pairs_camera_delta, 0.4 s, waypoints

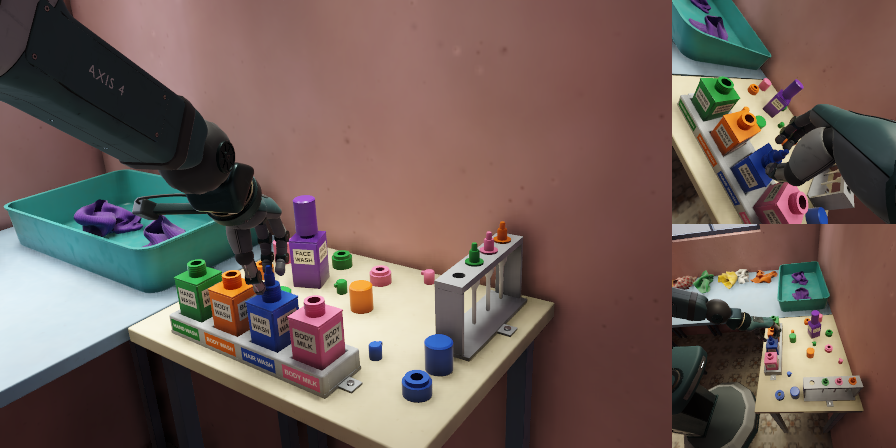R -91 65 813, 15 89 43, 30 -45 84, 31, tips 15 24 124, 24 69 125, 6 70 125. Base. Camera 1269, -7 -93 -35

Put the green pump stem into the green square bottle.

position x=+17 y=-61 z=-20 rotation rx=+0.2 ry=+2.2 rz=+0.8 grip=-1 thumb thumb_x=+0 thumb_y=+0 thumb_z=+0 index index_x=+0 index_y=+0 index_z=+0 middle middle_x=+0 middle_y=+0 middle_z=+0 | base forward=+0 left=+0 turn_left=+0.0
